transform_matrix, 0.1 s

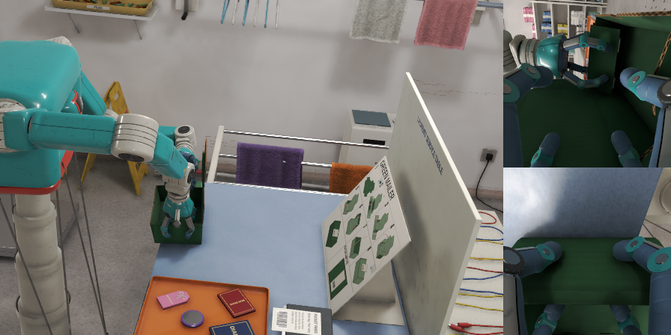R 439 -121 46, 2 20 -98, -70 70 13, 64, tips 0 -37 123, 38 0 123, 0 40 123, -39 0 123. L 437 57 105, -2 -99 -15, -74 11 -66, 77, tips 0 45 123, 46 0 123, 0 -46 123, -42 0 123. Base. Camera 481 -1591 1087, 9 87 -49, 99 -5 9
right matrix: -0.710 -0.704 0.019 0.439 -0.687 0.698 0.202 -0.121 -0.155 0.130 -0.979 0.046; gripper: 0.064; thumb: 0.000 -0.037 0.123; index: 0.038 0.000 0.123; middle: 0.000 0.040 0.123; ring: -0.039 0.000 0.123
left matrix: -0.670 -0.743 -0.016 0.437 -0.099 0.111 -0.989 0.057 0.736 -0.660 -0.148 0.105; gripper: 0.077; thumb: 0.000 0.045 0.123; index: 0.046 0.000 0.123; middle: 0.000 -0.046 0.123; ring: -0.042 0.000 0.123
base: 0.000 0.000 0.000

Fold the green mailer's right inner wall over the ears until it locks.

right matrix: -0.711 -0.703 0.018 0.439 -0.686 0.699 0.201 -0.121 -0.153 0.131 -0.980 0.045; gripper: 0.062; middle: 0.000 0.038 0.123; ring: -0.038 0.000 0.123
left matrix: -0.697 -0.717 -0.011 0.433 -0.098 0.110 -0.989 0.058 0.710 -0.689 -0.147 0.096; gripper: 0.078; thumb: 0.000 0.046 0.123; ring: -0.054 0.000 0.122
